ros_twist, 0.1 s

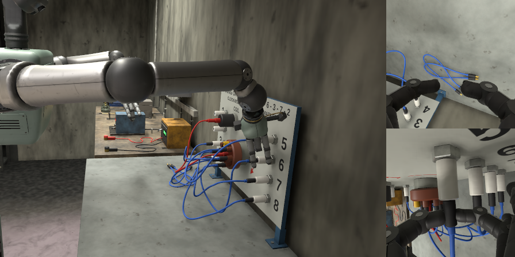R 769 -202 329, 39 60 -70, 1 -76 -65, 7, tips 0 -14 127, 23 78 145, 0 11 130, -23 78 145. L 440 426 256, 21 -34 -92, 0 94 -34, 24, tips 0 22 129, 23 -102 129, 0 -20 130, -23 -103 129. Base. Camera 298 -1124 602, 27 94 -23, 96 -26 6

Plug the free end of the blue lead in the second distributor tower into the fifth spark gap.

right_twist: {linear: {x: 0.012, y: 0.008, z: 0.005}, angular: {x: 0.00, y: 0.00, z: 0.00}}
right_gripper: {position: 0.000}
right_thumb: {thumb_x: 0.000, thumb_y: 0.000, thumb_z: 0.000}
right_index: {index_x: 0.000, index_y: 0.000, index_z: 0.000}
right_middle: {middle_x: 0.000, middle_y: 0.000, middle_z: 0.000}
right_ring: {ring_x: 0.000, ring_y: 0.000, ring_z: 0.000}
left_twist: {linear: {x: 0.000, y: 0.000, z: 0.000}, angular: {x: 0.00, y: 0.00, z: 0.00}}
left_gripper: {position: 0.024}
left_thumb: {thumb_x: 0.000, thumb_y: 0.000, thumb_z: 0.000}
left_index: {index_x: 0.000, index_y: 0.000, index_z: 0.000}
left_middle: {middle_x: 0.000, middle_y: 0.000, middle_z: 0.000}
left_ring: {ring_x: 0.000, ring_y: 0.000, ring_z: 0.000}
cmd_vel: {linear: {x: 0.000, y: 0.000}, angular: {z: 0.00}}
